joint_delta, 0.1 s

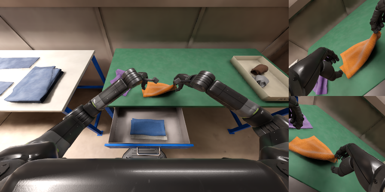R joints 41 53 -49 117 35 -68 53, 483 -210 929, 10 11 -99, 99 6 11, 34, tips 15 22 124, 21 71 125, 4 71 125, -13 72 121, -28 74 109. L joints 44 16 -53 105 17 -83 50, 496 -5 929, 9 -13 -99, -98 18 -11, 34, tips 15 -22 124, 21 -71 125, 4 -72 125, -13 -72 121, -28 -74 109. Torso joints 334. Base. Head 0 54. Camera 71 -2 1414, 57 0 -82, 0 -100 0

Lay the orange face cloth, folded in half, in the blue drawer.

R545472498418557500442499t500499500i501501500m500500500l500499501 L541483509418548521473500t500501500i500499499m500500500l500500499 B500500500
